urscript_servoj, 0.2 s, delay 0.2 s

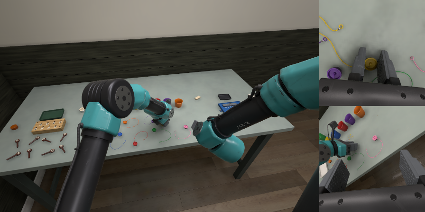R joints -9 17 145 31 -43 172, 477 -257 203, 83 -3 -55, -28 -88 -38, 94. L joints -25 64 86 -16 17 163, 707 -112 20, 25 -36 -90, -82 -57 0, 24. Camera 54 -9 729, 75 -8 -66, -11 -99 0
servoj([-0.1636, 0.2893, 2.5286, 0.5430, -0.7517, 3.0080]) # right
rq_move(0) # right
servoj([-0.4392, 1.1192, 1.5023, -0.2826, 0.2923, 2.8402]) # left
rq_move(190) # left

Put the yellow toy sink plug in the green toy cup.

servoj([-0.4528, 1.0990, 1.4375, -0.2734, 0.3139, 2.8467]) # left
rq_move(212) # left
